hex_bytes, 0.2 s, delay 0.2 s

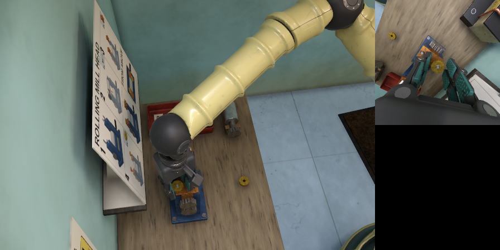R -60 939 441, 0 100 -1, -89 0 -47, 37. Camera 1143, -3 84 55, 100 4 0

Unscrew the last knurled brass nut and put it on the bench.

8007FF8058077EBB70DBB
